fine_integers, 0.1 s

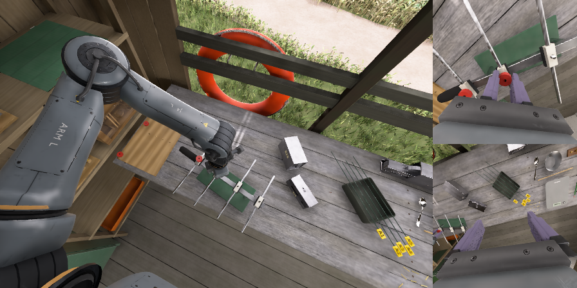R 538 -525 488, 1 1 -100, -10 -99 -1, 94. L 404 100 123, 0 0 -100, -75 -66 0, 27. Base. Camera 217 25 797, 40 18 -90, 40 -91 0
53808,-52482,48811,-31299,1563,-224,9400,40398,10029,12334,28653,-12853,39,2667,0,0,0

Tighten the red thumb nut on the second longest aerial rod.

53813,-52466,48785,-31299,1563,-220,9400,40450,10161,12435,24773,-19291,34,1573,-3,0,0
